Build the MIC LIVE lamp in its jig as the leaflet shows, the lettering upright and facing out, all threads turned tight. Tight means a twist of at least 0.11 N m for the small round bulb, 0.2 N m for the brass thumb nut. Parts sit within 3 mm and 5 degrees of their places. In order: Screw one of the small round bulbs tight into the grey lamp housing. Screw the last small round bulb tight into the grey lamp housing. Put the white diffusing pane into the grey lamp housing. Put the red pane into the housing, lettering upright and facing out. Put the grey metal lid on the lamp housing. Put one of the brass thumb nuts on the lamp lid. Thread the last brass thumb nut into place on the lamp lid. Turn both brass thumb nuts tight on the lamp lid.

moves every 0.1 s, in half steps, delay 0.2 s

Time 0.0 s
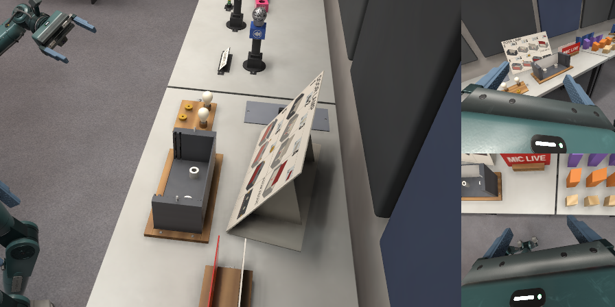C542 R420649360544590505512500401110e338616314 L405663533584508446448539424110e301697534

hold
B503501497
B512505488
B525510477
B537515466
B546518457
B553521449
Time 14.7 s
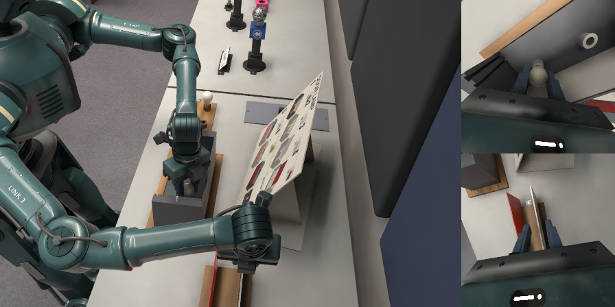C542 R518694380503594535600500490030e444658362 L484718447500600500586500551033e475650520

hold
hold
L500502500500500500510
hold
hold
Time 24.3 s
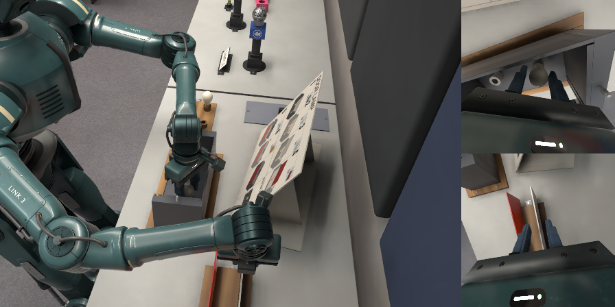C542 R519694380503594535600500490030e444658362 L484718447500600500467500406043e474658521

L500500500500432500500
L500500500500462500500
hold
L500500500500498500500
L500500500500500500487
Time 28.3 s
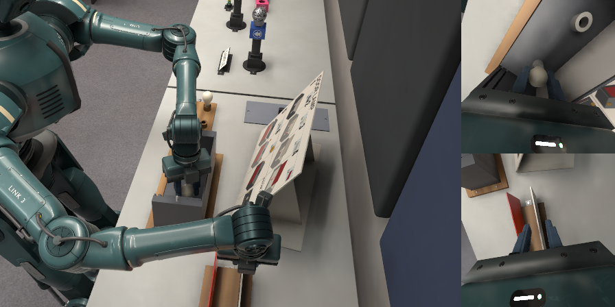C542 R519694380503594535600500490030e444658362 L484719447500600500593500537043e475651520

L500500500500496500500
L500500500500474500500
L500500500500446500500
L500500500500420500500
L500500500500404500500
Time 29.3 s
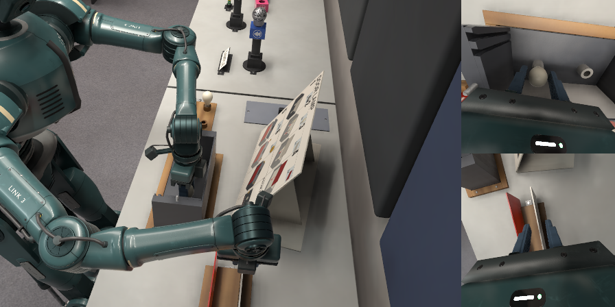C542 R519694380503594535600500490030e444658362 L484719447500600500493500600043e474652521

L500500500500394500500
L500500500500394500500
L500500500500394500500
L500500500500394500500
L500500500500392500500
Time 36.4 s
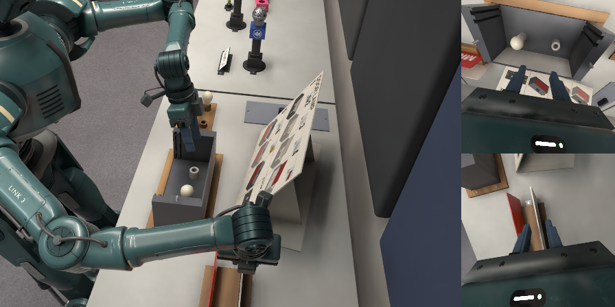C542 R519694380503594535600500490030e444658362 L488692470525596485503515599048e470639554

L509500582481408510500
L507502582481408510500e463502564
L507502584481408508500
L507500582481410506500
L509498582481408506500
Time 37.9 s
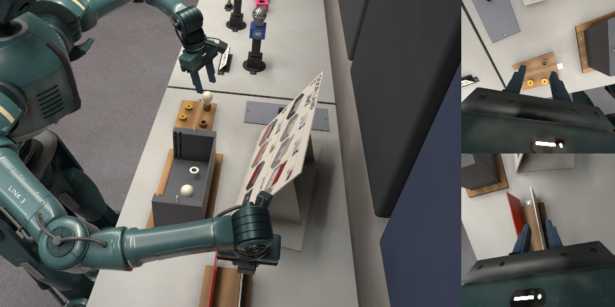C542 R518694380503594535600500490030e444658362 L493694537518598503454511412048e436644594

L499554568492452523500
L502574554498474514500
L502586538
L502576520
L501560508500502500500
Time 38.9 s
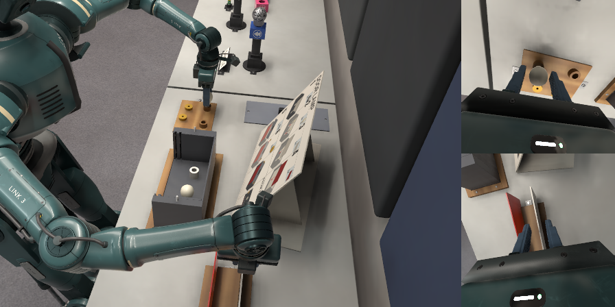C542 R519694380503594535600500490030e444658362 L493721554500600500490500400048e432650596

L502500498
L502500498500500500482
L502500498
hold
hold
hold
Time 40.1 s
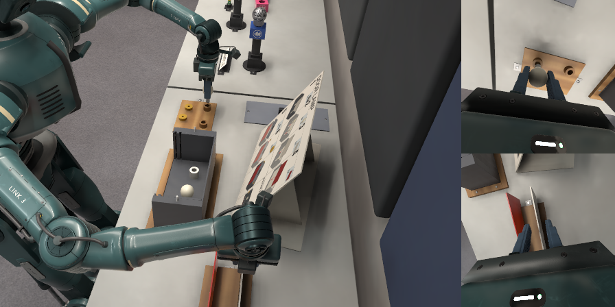C542 R519694380503594535600500490030e444658362 L494709554503600501497501400033e431647596

L504394463500452466500
L501416436494454466500
L500442409487454473500
L496472394482454486500
L492492386477456494500
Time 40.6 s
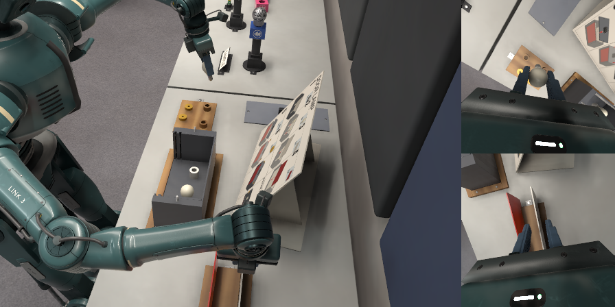C542 R518694380503594535600500490030e444658362 L494683537529596504543490410033e432642596

L491502382476456501500e575494448
L489502382474456503500
L489502382477454509500
L487504385480454516500
L483504385489454527500
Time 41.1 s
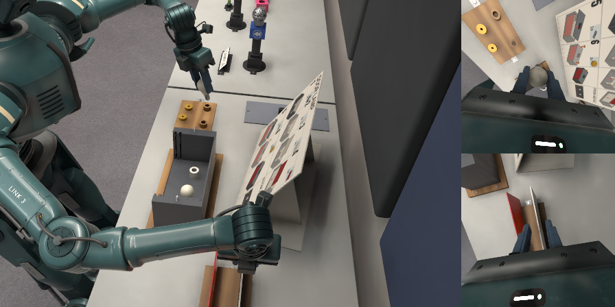C542 R518694380503594535600500490030e444658362 L491684505526596495575476439033e452642581

L482506387496454537500
L482518393504454534500e562496385
L486538405507458525500
L491564433504474514500
L494584464
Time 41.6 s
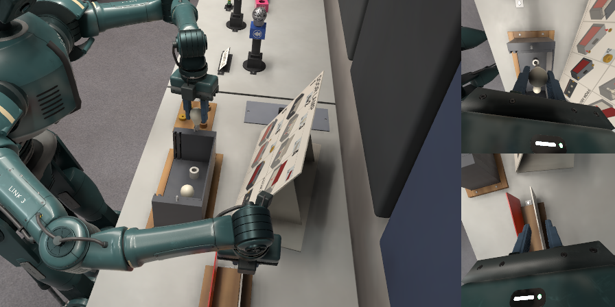C542 R519694380503594535600500490030e444658362 L488688479502600501596498472033e471642552

L499580488
L500562498
L500532500
L500510500
hold
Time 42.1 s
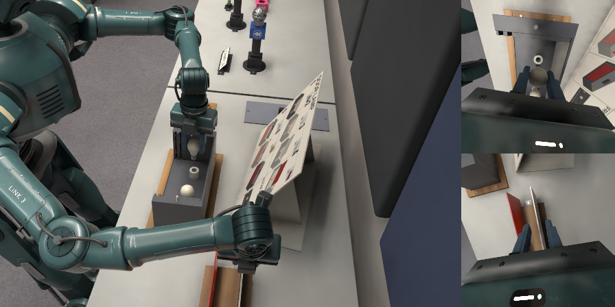C542 R519694380503594535600500490030e444658362 L487705474500600500597500476033e472651548

hold
L502522500
L502542502
L500540502
L500526500
L500520500
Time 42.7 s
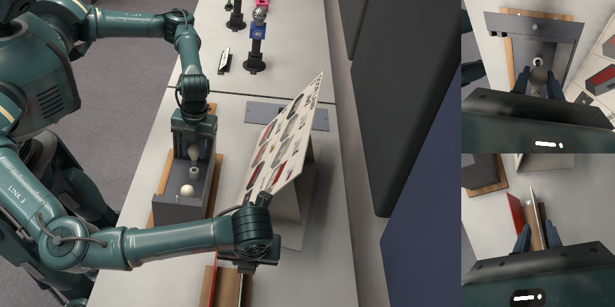C542 R519694380503594535600500490030e444658362 L487712474500600500597500476033e471654548

L500520500
L502518500
L500516500
L500510500
hold
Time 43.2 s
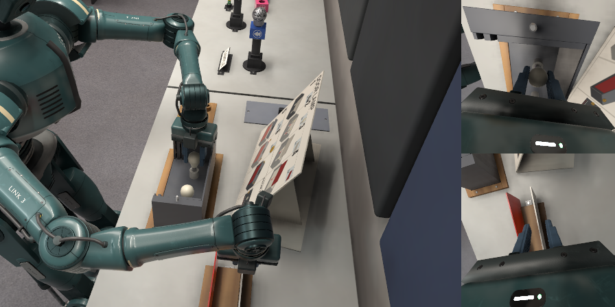C542 R519694380503594535600500490030e444658362 L487717474500600500597500476033e471657547

hold
L502500500500528500500
L502500500500558500500
L502500500500584500500
L502500500500602500500
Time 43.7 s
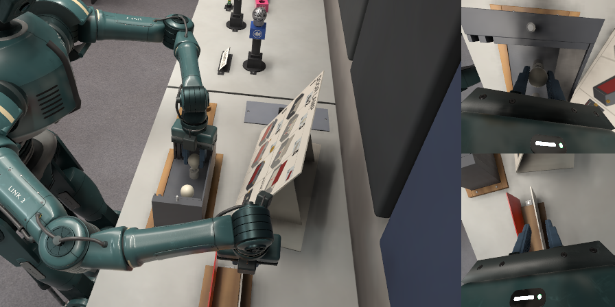C542 R518694380503594535600500490030e444658362 L487717474500600500590500456033e471657547

L502500500500610500500
L500500500500610500500
L500500500502612500500e504484496
L500500500502612500500
L500500500500612500500
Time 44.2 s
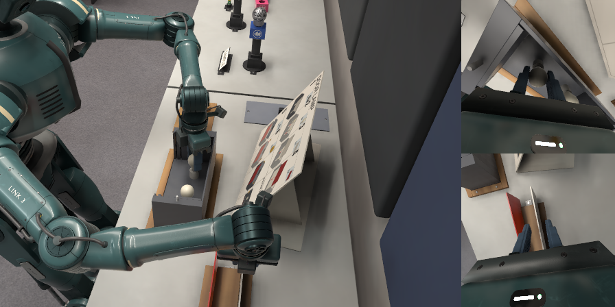C542 R519694380503594535600500490030e444658362 L487718474500600500512500401033e472654547

L500500500502612502500
L500500500502612500500
L500500500500612500500
L500500500500614500500
L500500500500612500500
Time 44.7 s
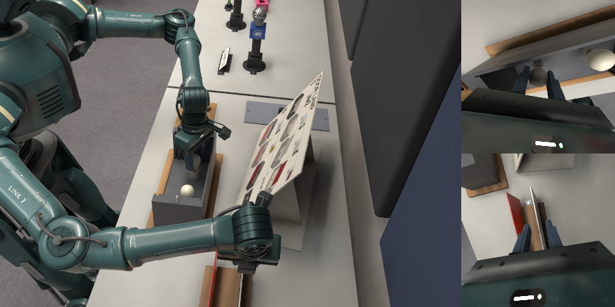C542 R519694380503594535600500490030e444658362 L487718474500600500427500432033e472652547

L500500500500610500500e502488498
L500500500500612500500
L500500500500612500500
L500500502500612500500
L500500502500612500500
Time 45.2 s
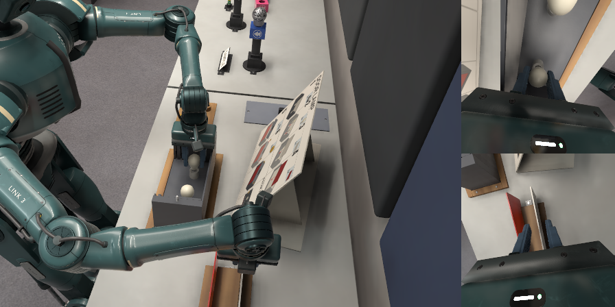C542 R518694380503594535600500490030e444658362 L487718474500600500408500539033e472650547

L500500502502612500500
L500500502502612500500
L500500502500612500500
L500500502500612502500e502490496
L500500502502612502500
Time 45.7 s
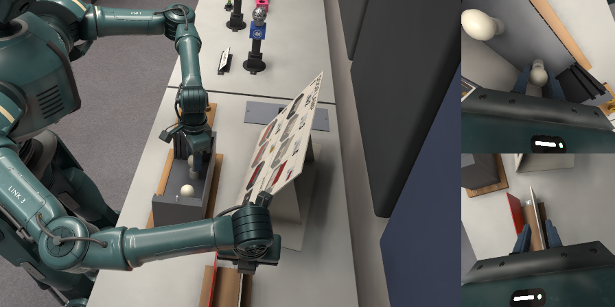C542 R519694380503594535600500490030e444658362 L487718474500600500476500597033e472649547

L502500502502612500500
L502500502502608500500
L502500502500592500500
L502500502500572500500
L502500500502540500500
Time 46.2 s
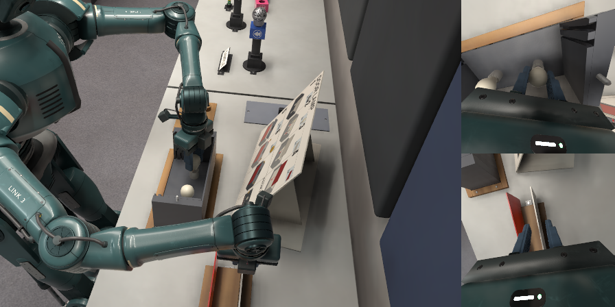C542 R518694380503594535600500490030e444658362 L487718474500600500570500571033e472647546

hold
hold
L502500500500500498510
hold
hold
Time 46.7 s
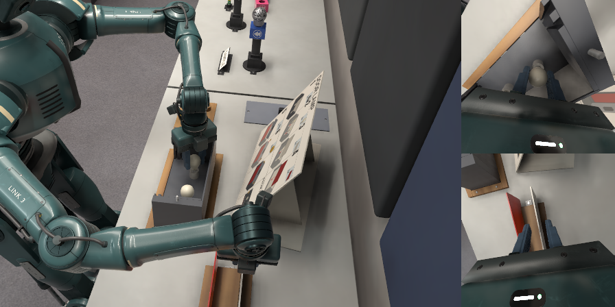C542 R518694380503594535600500490030e444658362 L487718474500600501586500551038e472647546

hold
L498500500500496500500
L500500500500474500500
L500500498500446500500
L500500498500420500500
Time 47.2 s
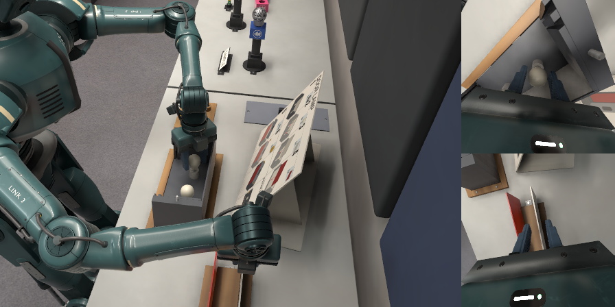C542 R519694380503594535600500490030e444658362 L487718474500600501581499558043e472647546

L500500500500404500500e500500500
L500500500500396500500
L500500500500394500500
L500502500500394500500
L500500500500394498500
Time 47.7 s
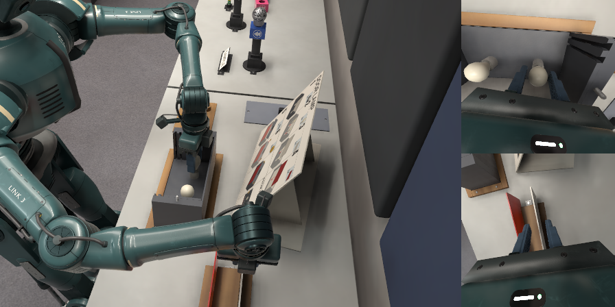C542 R519694380503594535600500490030e444658362 L487718474500600501508499600043e472648546

L500500500500394498500
L500500500500394500500
L500500500500394500500e500498502
L500500500500394498500
L498500500500396498500
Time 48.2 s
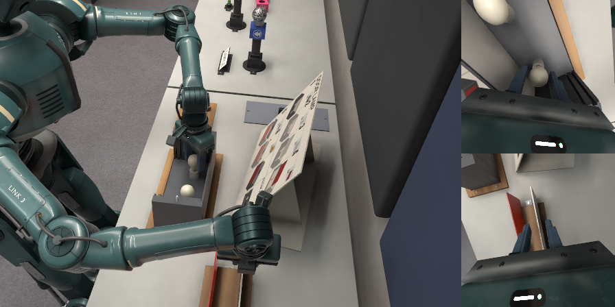C542 R519694380503594535600500490030e444658362 L487718474500600501416499554043e472649546

L500500500500394500500
L500500500500394500500
L500500500500394500500
L500500500500394498500
L500500500500394498500
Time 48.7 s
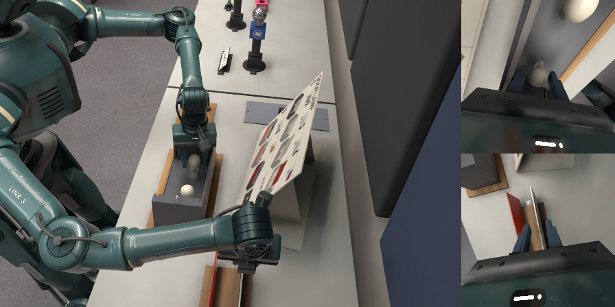C542 R519694380503594535600500490030e444658362 L487718474500600501405500469043e472651547

L500500500500394500500
L500500500500394500500
L500500500500394500500
L500500500500396500500
L500500500500414498500
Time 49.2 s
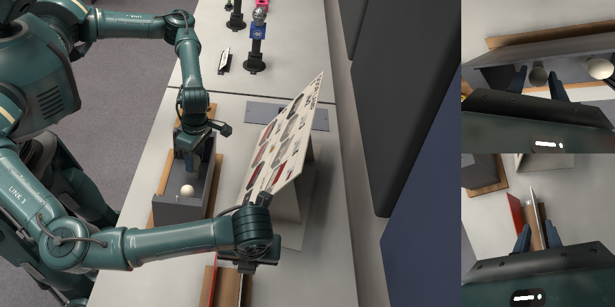C542 R519694380503594535600500490030e444659362 L487718474500600501484501401043e472654547

L500500500500434498487
L500500500500462500500e500496500
hold
L500500500
L500500500500506500500
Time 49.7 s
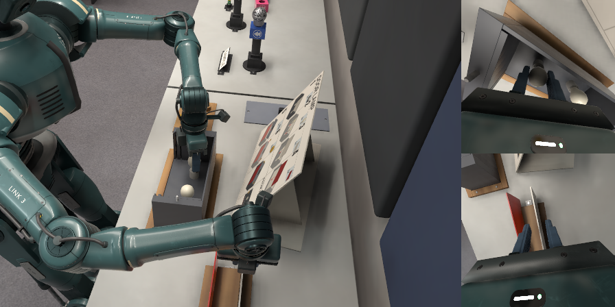C542 R519694380503594535600500490030e444658362 L487718474500600501525501403034e472654547

L500500500500528500495
L500500500500554500500
L500500500500580500500
L500502500500598500500
L500502500500606502500
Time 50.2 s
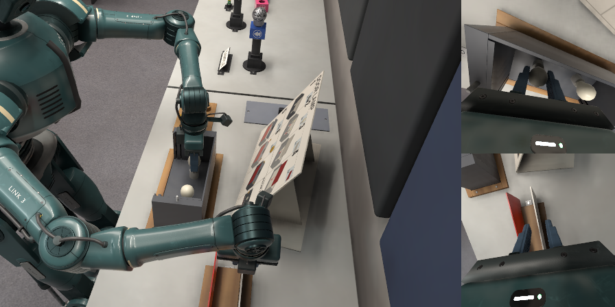C542 R518694380503594535600500490030e444658362 L487718474500600500488500401033e472653547

L500502500500608502500
L500502500500608500500
L500502500500608500500
L500502500500608500500
L500500500500610500500e502488498
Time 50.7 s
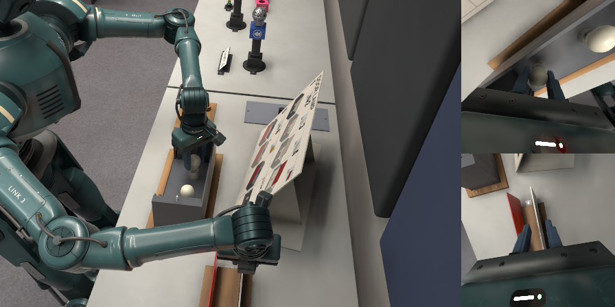C542 R518694380503594535600500490030e444658362 L487718474500600501410500456033e472652547

L500500500500608500500
L500500500500608502500
L500500500500608502500
L500500500500608500500
L500500500500606500500
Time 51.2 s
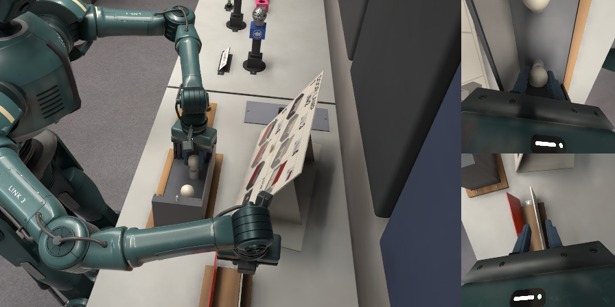C542 R518694380503594535600500490030e444658362 L487718474500600500416500554033e472650547

L502500500500608502500
L502500500500608502500
L502500500502608500500e502486498
L502500500502608500500
L502500500500608500500
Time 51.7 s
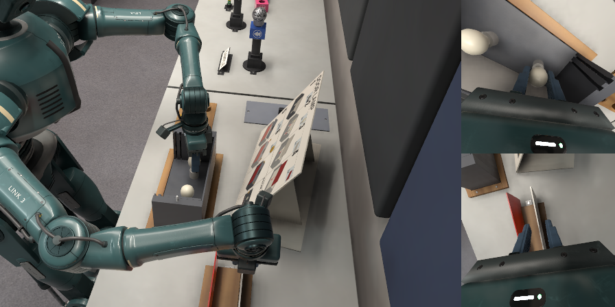C542 R518694380503594535600500490030e444658362 L487718474500600500499500600033e472648546

L502500500500608500500
L502500500500606500500
L502500500500590500500
L502500500500568500500
L502500500500538500500
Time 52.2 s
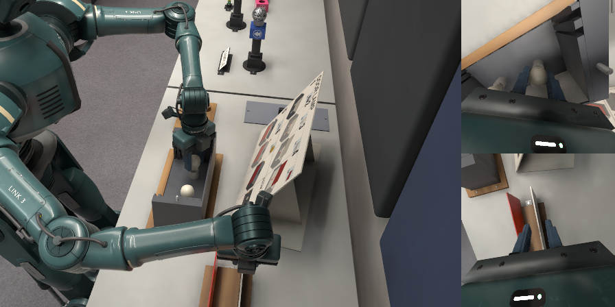C542 R518694380503594535600500490030e444658362 L487718474500600500581500559033e472647546

hold
hold
L502500500500500500510
hold
hold
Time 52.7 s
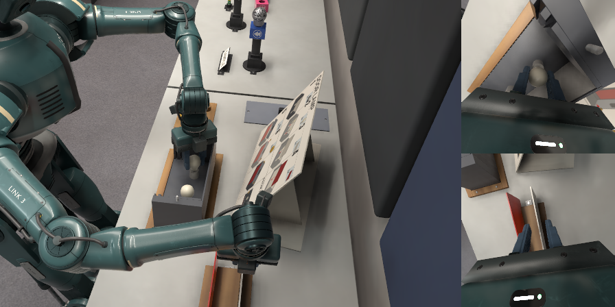C542 R519694380503594535600500490030e444658362 L487719474500600501590500544041e473647546

hold
L498500500500496500500
L498500500500474500500
L500500500500446498500
L500500500500420498500
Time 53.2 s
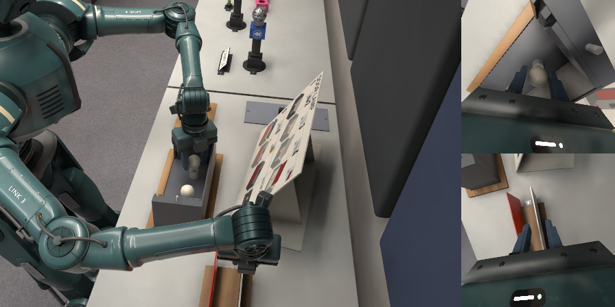C542 R519694380503594535600500490030e444658362 L487718474500600501586500551043e473647546

L500500500500402500500e500500500
L500502500500392500500
L500500500500392500500
L500500500500392500500
L500500500500392500500
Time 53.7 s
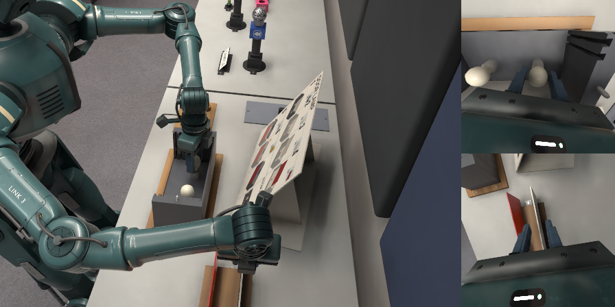C542 R519694380503594535600500490030e444658362 L487718474500600501505499600043e472648546

L500500500500392500500
L500500500500392500500
L500500500500392500500e500500500
L500500500500392498500
L500500500500392498500
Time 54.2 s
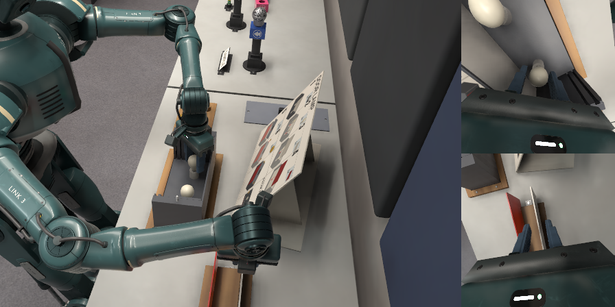C542 R519694380503594535600500490030e444658362 L487718474500600501418499558043e472650546

L500500500500392500500
L500500500500392500500
L500500500500392500500
L500500500500392500500
L500500500500392498500
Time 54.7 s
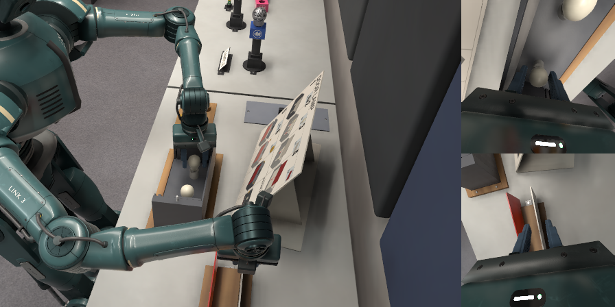C542 R519694380503594535600500490030e444658362 L487718474500600501404500471043e472652547

L500500500500392498500
L500500500500392500500e500502500
L500502500500392500500
L500500500500396500500
L498500500500410500500
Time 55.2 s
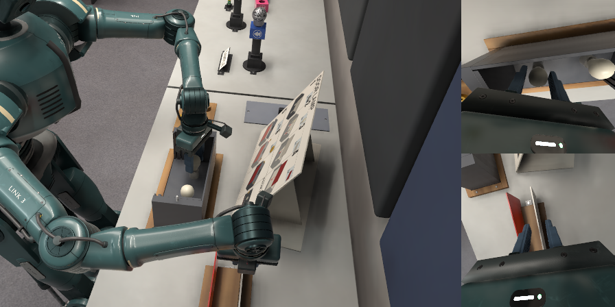C542 R519694380503594535600500490030e444658362 L487719474500600500483500401043e472653547

L500500500500432500500
L500500500500462500500
hold
hold
L500500500500500500487
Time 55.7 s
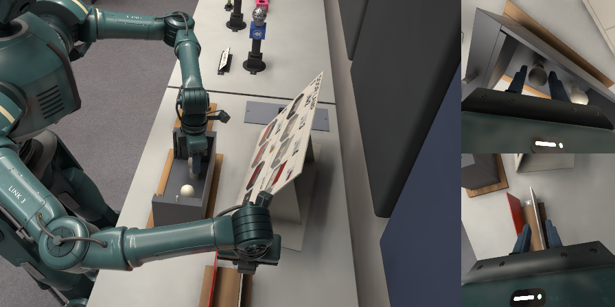C542 R519694380503594535600500490030e444658362 L487718474500600500524500403043e471655547

hold
hold
hold
L500500500500506500500
L500500500500528500495
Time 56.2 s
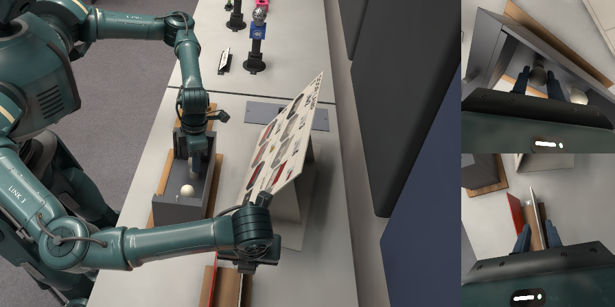C542 R519694380503594535600500490030e444658362 L487718474500600500524500403034e471655547

L500500500500554500500
L500502500500580500500
L500502500500598500500
L500502500500606500500
L500502500502608500500
